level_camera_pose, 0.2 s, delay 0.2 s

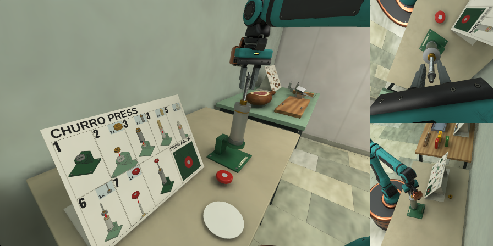R 228 119 612, 1 100 0, -100 0 -8, 28. Base. Camera 435, 2 41 91, 100 -5 0
R557530403501600500400500492028 B500500500

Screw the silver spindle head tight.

R557530403500600499457500410028
